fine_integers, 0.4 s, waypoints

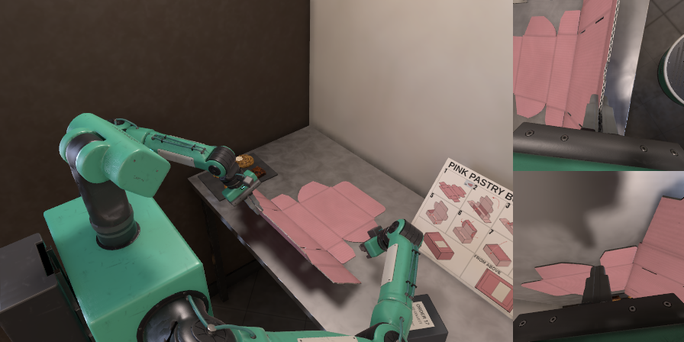R 724 -10 50, 0 64 -76, -100 0 0, 0. L 502 245 148, 35 -33 -88, -93 -1 -36, 3. Base. Camera -17 -638 1083, 41 68 -61, 83 -55 -7
72359,-968,4975,-18150,18175,6669,0,50195,24465,14803,-20769,21929,-7695,258,0,0,0

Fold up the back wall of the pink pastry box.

72553,-1497,2190,-17975,17983,6918,41,46515,24544,7551,-20029,21614,-8333,0,59,-21,-2
